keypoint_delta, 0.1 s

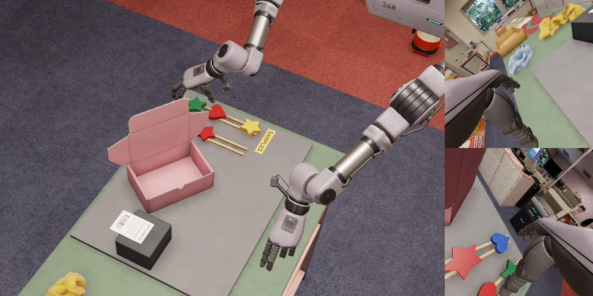R -7 1493 1415, -1 100 9, -100 -1 -2, 96, tips 15 -12 123, 26 105 124, 5 106 125, -11 40 66, -27 37 59. L 226 1488 874, 0 100 0, 46 0 89, 96, tips 15 12 123, 26 -105 124, 5 -106 125, -11 -39 72, -27 -37 68. Base. Camera 1595, 4 77 63, 100 -6 0

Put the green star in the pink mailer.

Rt500500500r500499500l500500500 Lt500500500r500500494l499499493 B500500500
